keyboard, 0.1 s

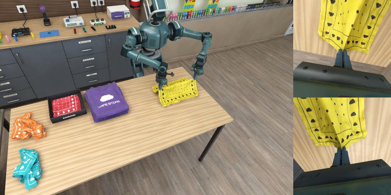R 169 986 1074, -1 100 0, 42 0 -91, 2. L 487 986 1223, 0 100 -1, -42 1 91, 2. Base. Camera 1102, 4 72 70, 100 -6 0

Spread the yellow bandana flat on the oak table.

R> r16 x2 L> r15 x2
